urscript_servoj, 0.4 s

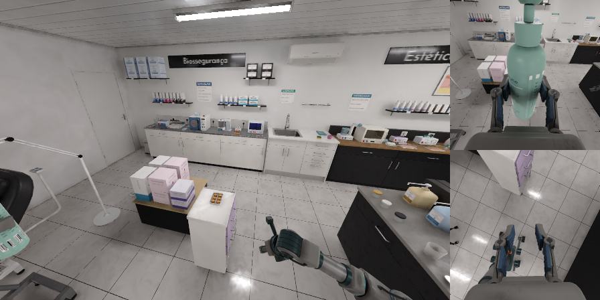R joints 68 50 -59 123 -118 91 51, 494 -187 1215, 46 11 -88, 23 -97 0, 40. L joints 99 111 -39 113 -64 64 1, 302 494 1617, 96 -22 -17, -22 -97 -1, 50. Torso joints 556. Base. Head 0 25. Camera 78 1 1892, 90 0 -43, 0 -100 0
servoj([1.1931, 0.8744, -1.0374, 2.1420, -2.0544, 1.5944, 0.8842]) # right
rq_move(149) # right
servoj([1.7332, 1.9288, -0.6877, 1.9663, -1.1226, 1.1244, 0.0233]) # left
rq_move(121) # left
set_torso([0.556])
set_base([0.000, 0.000, 0.0000])
set_head([-0.0007, 0.4364])

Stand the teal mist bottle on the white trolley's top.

servoj([1.1931, 0.8763, -1.0369, 2.1473, -2.0544, 1.5960, 0.8872]) # right
servoj([1.7354, 1.9314, -0.6856, 1.9667, -1.1197, 1.1265, 0.0228]) # left
rq_move(147) # left
set_base([0.052, -0.036, -0.0254])
set_head([-0.0003, 0.4380])
